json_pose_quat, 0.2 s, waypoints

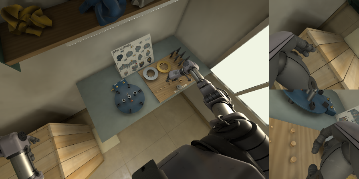R 380 -527 110, 0 0 -100, 50 87 0, 11, tips 15 28 109, 23 65 110, 5 44 74, -11 40 66, -27 37 59. L 410 526 293, -54 21 -81, -84 -14 52, 96, tips 15 12 123, 26 -105 124, 5 -106 125, -16 -106 122, -40 -102 103. Base. Camera 208 -29 943, 31 -19 -93, -52 -85 0
{"right": {"position": [0.380, -0.527, 0.110], "rotation": [0.002, 0.260, 0.966, 0.001], "gripper": 0.011, "thumb": [0.015, 0.028, 0.109], "index": [0.023, 0.065, 0.110], "middle": [0.005, 0.044, 0.074], "ring": [-0.011, 0.040, 0.066], "little": [-0.027, 0.037, 0.059]}, "left": {"position": [0.410, 0.526, 0.293], "rotation": [0.110, 0.698, -0.648, -0.284], "gripper": 0.096, "thumb": [0.015, 0.012, 0.123], "index": [0.026, -0.105, 0.124], "middle": [0.005, -0.106, 0.125], "ring": [-0.016, -0.106, 0.122], "little": [-0.040, -0.102, 0.103]}, "base": [0.000, 0.000, 0.000]}

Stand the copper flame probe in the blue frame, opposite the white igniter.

{"right": {"position": [0.379, -0.530, 0.112], "thumb": [0.015, 0.028, 0.108], "index": [0.022, 0.065, 0.110], "middle": [0.005, 0.043, 0.074], "ring": [-0.012, 0.041, 0.065], "little": [-0.027, 0.038, 0.059]}, "left": {"position": [0.410, 0.524, 0.292]}, "base": [0.001, -0.041, 0.002]}
